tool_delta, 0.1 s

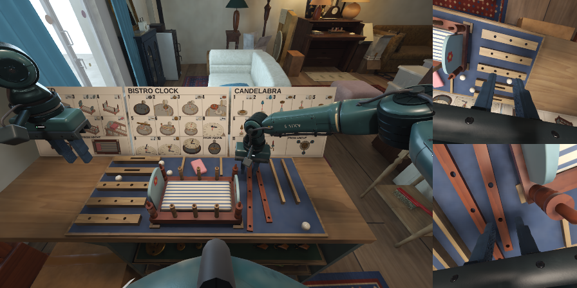R 120 497 413, 0 100 0, -99 0 14, 32. L -329 294 287, 0 100 0, -100 0 0, 28. Base. Head 0 41. Camera 561, 0 66 75, 100 0 0

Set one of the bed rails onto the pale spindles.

R507497487500509500500 L500500500 B500500500 E499499
